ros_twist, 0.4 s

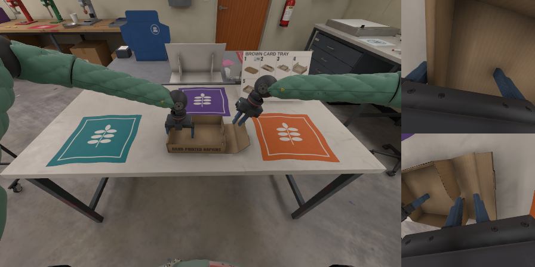R 715 -181 86, 1 39 -92, -2 -92 -39, 22. L 695 100 16, 0 2 -100, -2 -100 -2, 108. Base. Head 0 45. Camera 144 -1 588, 70 0 -71, 0 -100 0

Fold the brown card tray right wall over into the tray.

right_twist: {linear: {x: -0.059, y: -0.132, z: -0.018}, angular: {x: 0.42, y: 0.00, z: 0.00}}
right_gripper: {position: 0.030}
left_twist: {linear: {x: -0.001, y: -0.001, z: 0.001}, angular: {x: 0.00, y: 0.00, z: 0.00}}
left_gripper: {position: 0.109}
cmd_vel: {linear: {x: 0.000, y: 0.000}, angular: {z: 0.000}}
head: {pan: 0.00, tilt: 0.00}
